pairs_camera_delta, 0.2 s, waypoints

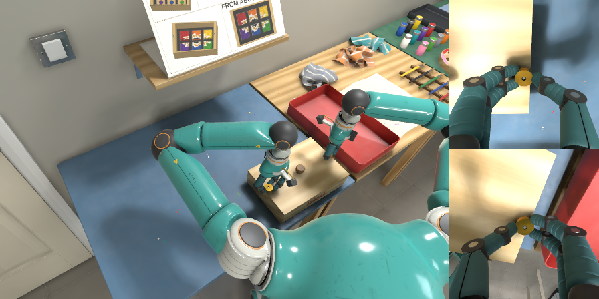R 352 12 1009, -3 60 80, 59 -63 50, 15, tips 0 -17 145, 12 17 146, -12 14 146. L 134 113 916, -4 63 77, -87 36 -34, 16, tips 0 19 146, 12 -16 146, -12 -14 146. Base. Camera 862, 3 -63 -78

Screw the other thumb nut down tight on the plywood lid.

R: position x=+0 y=+3 z=+3 rotation rx=+0.0 ry=+0.2 rz=-0.1 grip=-15 thumb thumb_x=+0 thumb_y=+20 thumb_z=-8 index index_x=+0 index_y=-21 index_z=-9 middle middle_x=+0 middle_y=-18 middle_z=-8 | L: position x=+1 y=-1 z=-1 rotation rx=-0.5 ry=+8.1 rz=+10.1 grip=-15 thumb thumb_x=+0 thumb_y=-10 thumb_z=-3 index index_x=+0 index_y=+8 index_z=-3 middle middle_x=+0 middle_y=+8 middle_z=-3
